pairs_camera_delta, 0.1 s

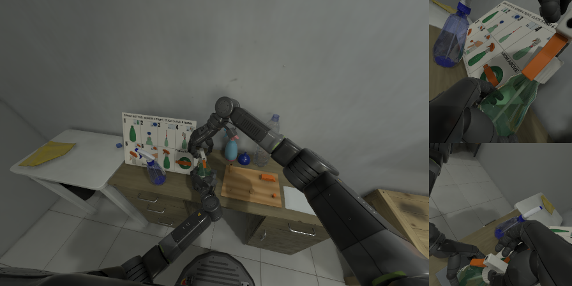R -52 46 599, 0 71 70, -97 17 -18, 30, tips 15 24 124, 21 70 125, 4 69 125, -13 70 122, -28 72 109. L -48 143 734, 29 -36 89, 95 23 -22, 62, tips 18 -12 124, 22 -89 126, 5 -89 125, -12 -91 121, -27 -87 109. Base. Head 7 44. Camera 688, 0 -71 -70

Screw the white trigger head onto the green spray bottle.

R: position x=+0 y=+4 z=+4 rotation rx=+0.0 ry=-0.4 rz=-0.4 grip=-7 thumb thumb_x=+0 thumb_y=+6 thumb_z=-1 index index_x=+0 index_y=-4 index_z=+0 middle middle_x=+0 middle_y=-2 middle_z=+0 ring ring_x=+0 ring_y=+0 ring_z=+0 little little_x=+0 little_y=+1 little_z=+0 | L: position x=+0 y=+5 z=+3 rotation rx=-0.7 ry=+0.4 rz=-0.5 grip=-15 thumb thumb_x=-2 thumb_y=-30 thumb_z=-6 index index_x=-1 index_y=+9 index_z=+1 middle middle_x=+0 middle_y=+17 middle_z=-2 ring ring_x=+0 ring_y=+4 ring_z=+0 little little_x=+1 little_y=+1 little_z=+0 | base forward=+0 left=+0 turn_left=+0.0
